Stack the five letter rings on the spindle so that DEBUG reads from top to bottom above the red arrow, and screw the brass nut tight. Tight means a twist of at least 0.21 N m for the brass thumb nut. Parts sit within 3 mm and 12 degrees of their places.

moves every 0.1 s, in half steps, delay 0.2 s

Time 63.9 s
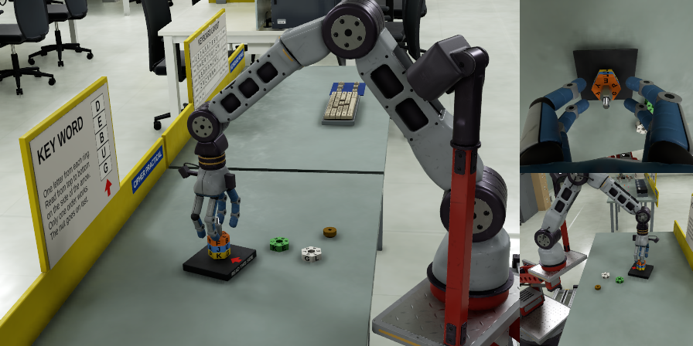C522 R466695656500600500548500588057t519464646i518536646m482536647r482464646e541580633

R588480507500478500500
R606520508500472500500
R606538508499470499500
R603552508499468499500
R600556508500466500500
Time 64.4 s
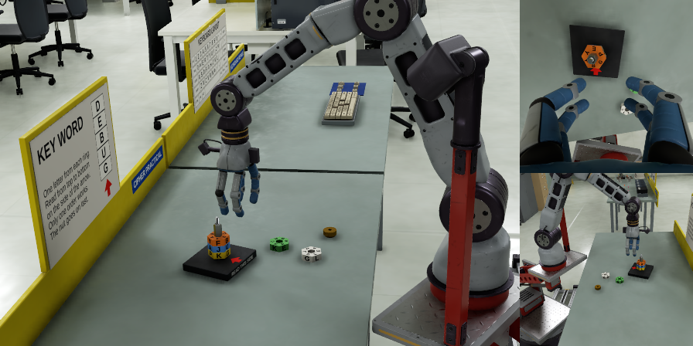C522 R481682658499600500536500593057t519464646i518536646m482536647r482464646e557571630

R597560508500466500500
R593558507500468500500
R582552507501476499500
R572542505501482499500
R549530505500488500500
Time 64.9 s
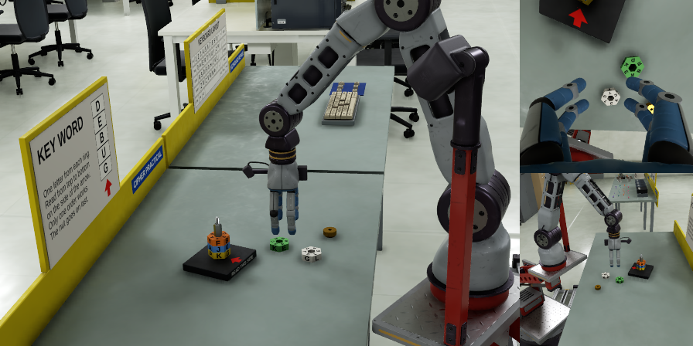C522 R506696660500600500508500600057t519464646i518536646m482536647r482464646e567568630

R533518502500492500500
R514508500
hold
hold
hold
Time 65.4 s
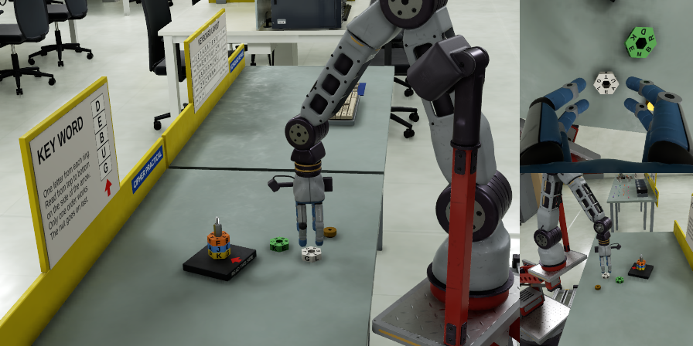C522 R518703661500600500498500600057t519464646i518536646m482536647r482464646e569567631

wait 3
R500510500t500503500i500497500m500497500r500503500
R503522500t500505500i500495500m500495500r500505500
R503542500
R503552500t500505500i500495500m500495500r500505500
R503548500t500505500i500495500m500495500r500505500
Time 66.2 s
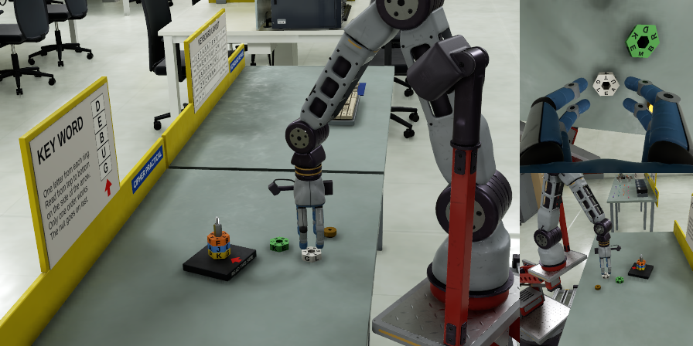C522 R518705661500600500498500600053t519466646i518534646m482534647r482466646e567568632

R503532500t500505500i500495500m500495500r500505500
R501516499t500505500i500495500m500495500r500505500
Rt500505500i500495500m500495500r500505500
Rt500504500i500495500m500495500r500505500
Rt500504500i500495500m500495500r500505500
